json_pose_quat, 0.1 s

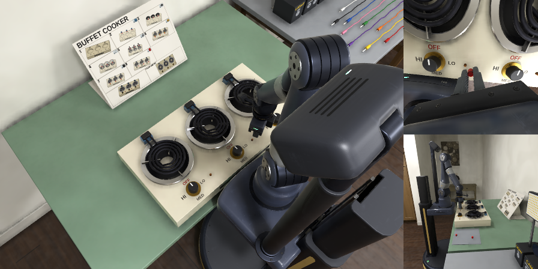R 241 -107 121, -1 -1 -100, 41 -91 0, 14. Base. Camera -62 429 1118, 37 -33 -87, -66 -75 0
{"arm": {"position": [0.241, -0.107, 0.121], "rotation": [0.002, 0.977, 0.211, -0.004], "gripper": 0.014}, "base": [0.000, 0.000, 0.000]}

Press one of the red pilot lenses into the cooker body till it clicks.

{"arm": {"position": [0.242, -0.093, 0.110], "rotation": [-0.002, 0.978, 0.211, -0.002], "gripper": 0.008}}
